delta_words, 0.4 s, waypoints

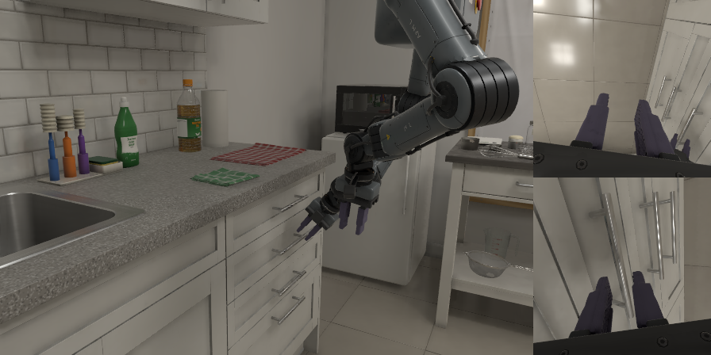R 130 518 1359, -53 79 30, 69 61 -39, 27. L 213 370 1021, -4 98 19, -82 -14 55, 33. Base. Camera 1220, 0 24 97, 100 -1 0

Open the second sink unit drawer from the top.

R left 2 down 3 away 2 tipaway 0 L left 73 up 38 away 131 tipaway 18 cw 5 tipleft 5 B500500500
